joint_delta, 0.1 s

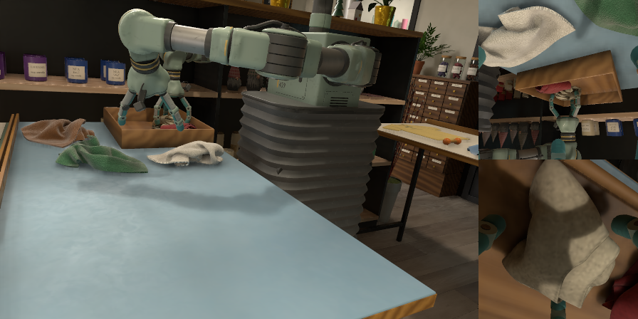R joints 85 72 -90 124 -127 105 110, 378 -355 42, -1 1 -100, 2 100 1, 111, tips 0 -64 147, 55 32 146, -55 32 146. L joints 92 25 -88 63 -84 104 7, 556 66 152, -30 -57 -77, 94 -6 -32, 142, tips 0 82 147, 71 -41 147, -71 -41 147. Torso joints 285. Base. Camera 805 972 320, -47 -84 -28, -88 46 10

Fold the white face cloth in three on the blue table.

R526501509504509533486501t500500500i500500500m500500500 B500500500
